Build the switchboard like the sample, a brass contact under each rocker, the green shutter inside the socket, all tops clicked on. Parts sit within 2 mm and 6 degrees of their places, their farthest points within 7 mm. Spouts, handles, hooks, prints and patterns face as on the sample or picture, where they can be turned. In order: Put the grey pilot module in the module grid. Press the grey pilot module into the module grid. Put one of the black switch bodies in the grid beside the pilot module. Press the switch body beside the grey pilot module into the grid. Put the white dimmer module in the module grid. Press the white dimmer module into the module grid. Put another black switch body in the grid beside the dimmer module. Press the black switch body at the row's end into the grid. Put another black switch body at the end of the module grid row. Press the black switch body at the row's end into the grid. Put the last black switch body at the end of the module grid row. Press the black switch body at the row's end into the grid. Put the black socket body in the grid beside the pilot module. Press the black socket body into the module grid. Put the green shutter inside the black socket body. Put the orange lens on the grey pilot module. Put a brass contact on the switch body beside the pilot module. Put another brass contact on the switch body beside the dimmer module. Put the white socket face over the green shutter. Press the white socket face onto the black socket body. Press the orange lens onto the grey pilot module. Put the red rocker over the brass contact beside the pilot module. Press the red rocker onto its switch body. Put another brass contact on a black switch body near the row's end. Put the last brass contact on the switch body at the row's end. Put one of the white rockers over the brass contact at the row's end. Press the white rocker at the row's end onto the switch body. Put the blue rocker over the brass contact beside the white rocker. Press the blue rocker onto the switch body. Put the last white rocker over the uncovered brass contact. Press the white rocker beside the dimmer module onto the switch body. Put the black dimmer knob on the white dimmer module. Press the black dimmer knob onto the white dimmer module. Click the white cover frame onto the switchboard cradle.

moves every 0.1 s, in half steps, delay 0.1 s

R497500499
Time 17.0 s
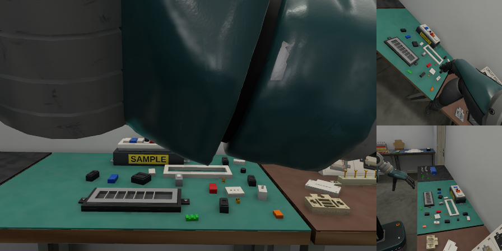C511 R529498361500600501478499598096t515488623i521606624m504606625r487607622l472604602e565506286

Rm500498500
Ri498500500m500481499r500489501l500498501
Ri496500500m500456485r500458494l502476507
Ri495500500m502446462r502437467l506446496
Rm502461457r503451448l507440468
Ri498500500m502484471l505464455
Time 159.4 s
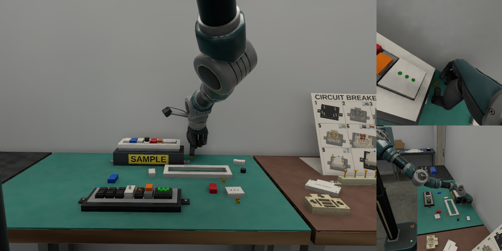C511 R506569487499600500505500600012t518527606i517566607m506543574r490540566l478539560e517490386

hold
hold
hold
R496496495
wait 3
R499506503
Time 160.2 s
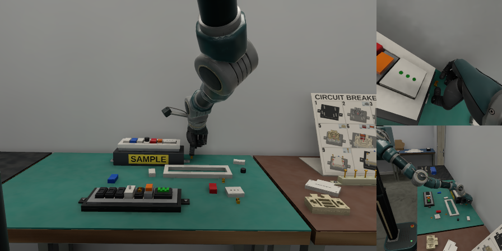C511 R506569487500600500505500600012t518527606i517566607m506543574r490540566l478539560e517490386

R500512506
R497516503
R497514499501500497500
R499512496
R499510496
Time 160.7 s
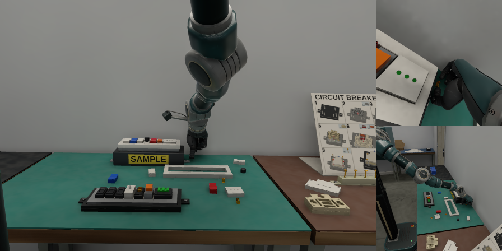C511 R506573488500600500505500600012t518527606i517566607m506543574r490540566l478539560e511488390

R498506494
Ri500501501
hold
R498500494
Rt500499501
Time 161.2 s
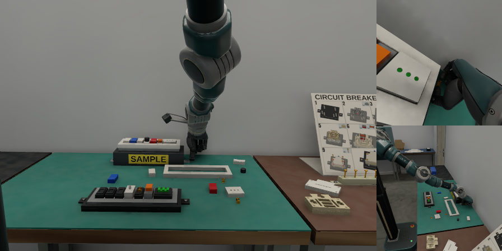C511 R506574489500600500505499600012t518527606i518566607m506543574r490540566l478539560e509487391

Ri499502501
Rt499499501
R498496494i499502502
R498494494t500502500i500499501
Rt501505500i501495500
hold
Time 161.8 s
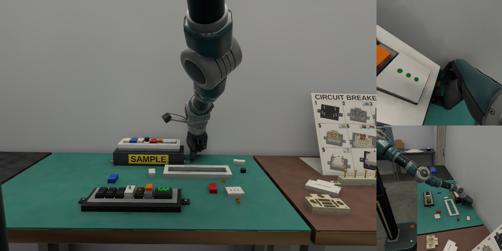C511 R506573488501600500505500600010t517529606i518565608m506543574r490540566l478539560e510488390

Ri500495500
Rt500502500i500495500
Ri501495500
Ri500499500
R499496496t500500499i500498499l501500499
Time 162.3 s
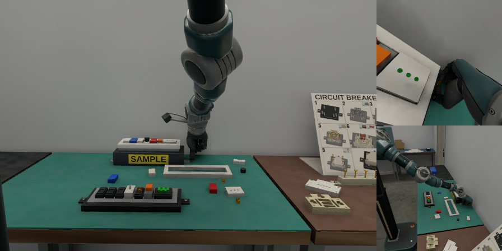C511 R506573488501600500505500600004t518532607i518559608m507543574r490540566l478539560e510488390

Rt500502498i500497498m500500497r500500497l501500497
hold
Rt501504498i501496498m500500497r500500497l501500497
Rm500500497r500500497l501500497
Rt500503499m500500497
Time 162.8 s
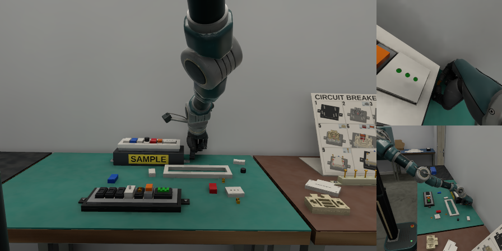C511 R506573489500600500505500600003t518533606i518559608m507543570r490540562l479539556e510487390

Rm500500497r500500497l500501498
Rm500500497
R498496494
R498494494m500501498r500501499l500501499
hold
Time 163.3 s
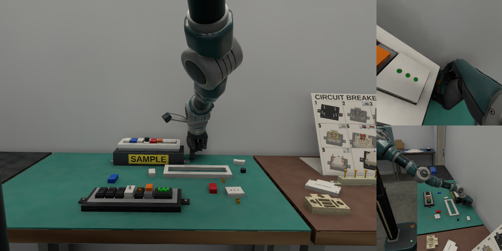C511 R506573488501600500505500600003t518533606i519559608m507544566r490540559l479540553e511488390

hold
Rr500501499l500501499
hold
R496490493
R495478491
R494464483
R488450477498498501500
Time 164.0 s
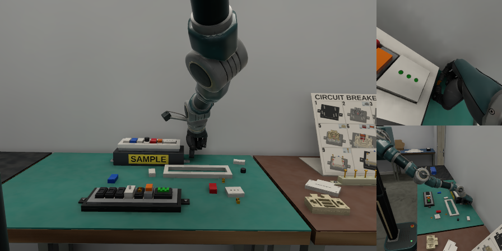C511 R506570488501600500505500600004t518533606i519559608m507544565r490541558l478541552e516490386

R482436464
R473422452e566508457
R466422437500498500500
R458434425
R452456415
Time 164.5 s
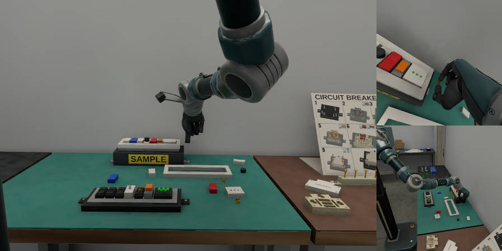C511 R500552476501600500504500600004t518533606i519559608m507544565r490541558l478541552e533494373

R448480408498498501500
R446500402
R446512402
R449518403500498500500
R449520403e508520449
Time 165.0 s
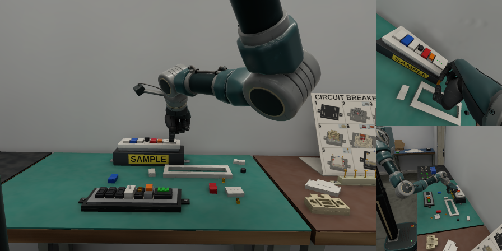C511 R487550451501600500503500600004t518533606i519559608m507544565r490541558l478541552e537501358

R449520403498498501500
R449520403498498501500
R449520403500498500500
R449520403500498500500
R452520406
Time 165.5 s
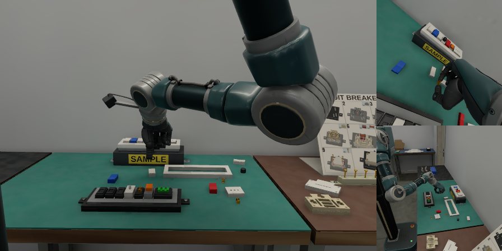C511 R473555425500600501501499600004t518533606i519559608m507544565r490541558l478541552e536507344

R453520410500498500500e489514455
R457520422
R466520437500498500500
R477520455498498501500
R484518472
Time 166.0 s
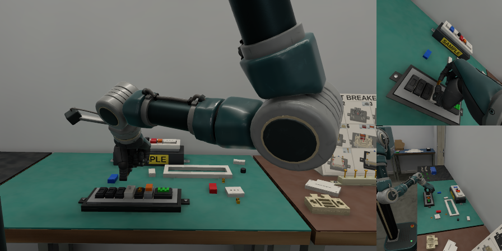C511 R463561405500600501500499600004t518533606i519559608m507544565r490541558l478541552e532510334

R490514484
hold
hold
hold
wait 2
R499502503
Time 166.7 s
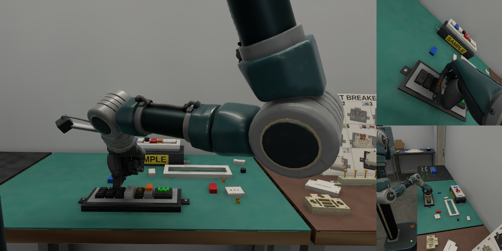C511 R461563402500600500500500600004t518533606i519559608m507544565r490541558l478541552e532510332

hold
hold
R499500498
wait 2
R497502499
R497508499
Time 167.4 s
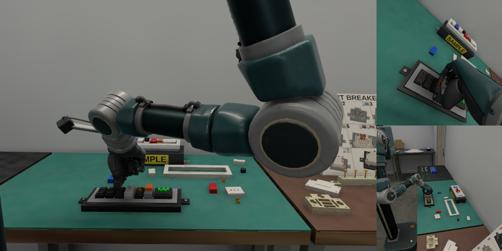C511 R461564403500600500500500600004t518533606i519559608m507544565r490541558l478541552e532510333

R497510499
R499508498
R499506498
R497504499
R497502499
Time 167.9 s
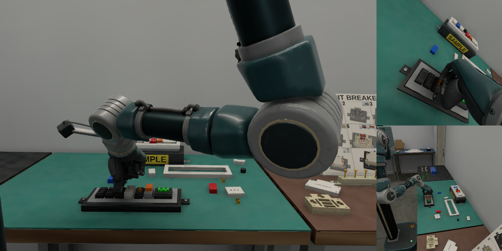C511 R461566403500600500500500600004t518533606i519559608m507544565r490541558l478541552e531511332

hold
hold
Rt500502499i500497498
Rt500501500i500499500
Rt500499500i500501500
Rt500498500i500501500
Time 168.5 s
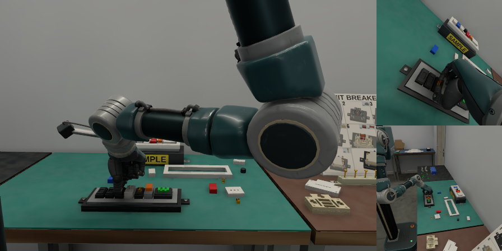C511 R461566403500600500500500600004t518532607i518560608m507544565r490541558l478541552e531511332

R499496498t500497501i500502500
R499490498t500497501i500503500
R499472496t500496500i500505500m500500502r500500502l500500502
R496456495t499498499i499504500m500499505l500498504
R497454492m500500506r500497504l500499503e509496508
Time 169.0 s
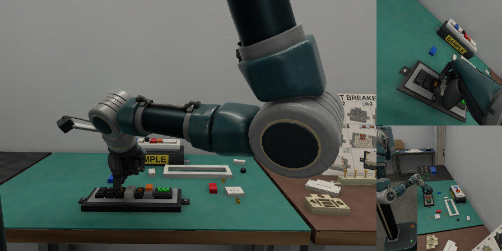C511 R461560402500600500500500600012t518528607i518565608m507544567r490541559l478541554e532510332

R499464490m500500506r500498504l501498503
R497480492l501499503
Rm500500503r500500502
Rr500500502l500500502
hold
Rr500501501l500500501
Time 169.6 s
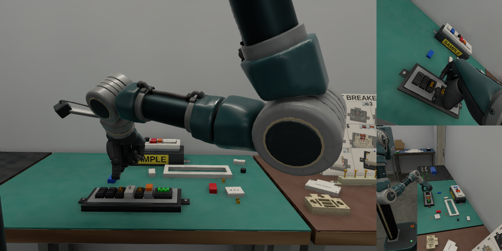C511 R461556401500600500500500600012t517528606i517566608m507544574r491539565l479539559e533510333

Rr500501501
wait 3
Rt501499502i500501502
Rt501494508i498509510
Rt501481516i498524516
Rt501469515i498531512
Rt500470508i500524505
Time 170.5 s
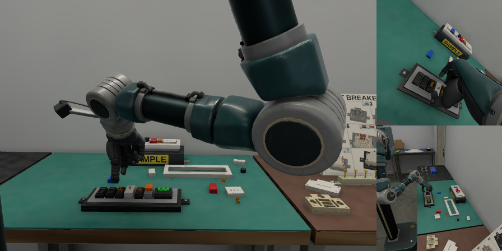C511 R461556401500600500500500600044t518508623i515591625m507544574r491540566l479539559e533510333

Rt499481501
Rt497492499i501506499
Rt497497499
hold
hold
R506490498t500509501i500495501
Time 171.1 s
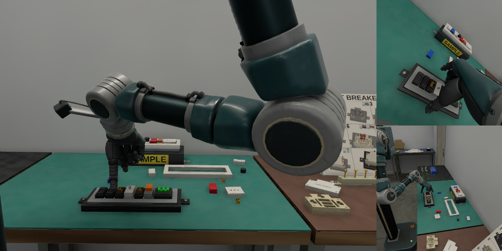C511 R461556401500600500500500600071t515488623i516605624m507544574r491540566l479539559e533510333

R517484501t500511501i499489501
R538488506500498500500t500511501i500488501
R558498510t500511500i500488500
R581504515t500512500i500487500
R594508517500498500500t500511500i500488500e578444493
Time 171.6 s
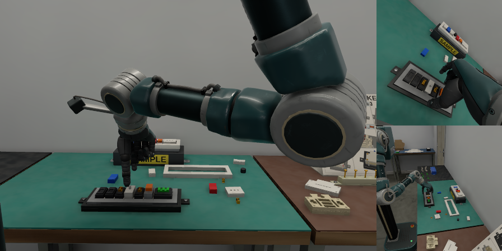C511 R471554403500600500499500600047t515504625i515589625m507544574r491540566l479539559e544504332

R601510519t500502500i500498500e580434494
R602512521502498499500t500506500i500494500m500500498r499500498l500500499e573432492
R601514519t500503500i500497500m499500500r499500500l501500500
R603514518500498500500r500500501
R604512520i500498500m500500501l500500501
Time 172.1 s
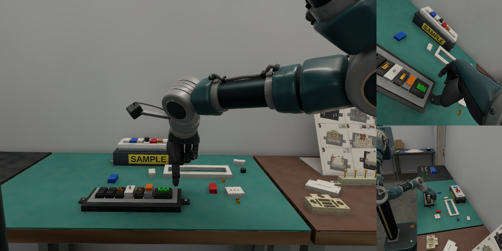C511 R499557409500600500497500600032t515514625i515578625m506544574r490540565l479539559e562486330

R604512520500498500500t500505499i500494499m500500499r500500499l500500499
R599514518t500500499i500499500m501500500r500500501l500500501
R592512516t500501500i500502500r500500501l500500501
R576512513499498498500m500500501r500500501l500500501
R561512511
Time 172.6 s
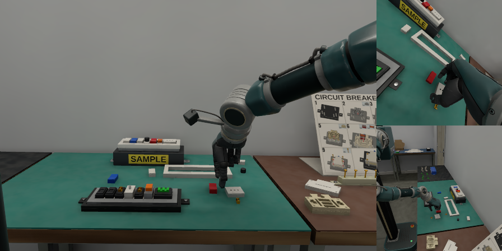C511 R527561414500600500495500600030t515515624i515577625m507544574r490540566l479539560e571473330

R539512508502498499500l500500499
R520512504
R508508497
R499502498
hold
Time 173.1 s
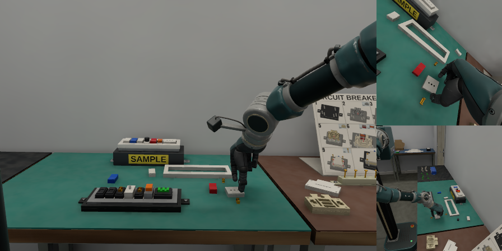C511 R534564416500600500494500600030t515516624i515578625m506544574r490540566l478539559e571472330

R497498499
R497500499
R497506499
R496514501500498500500
R496516501
R497516499
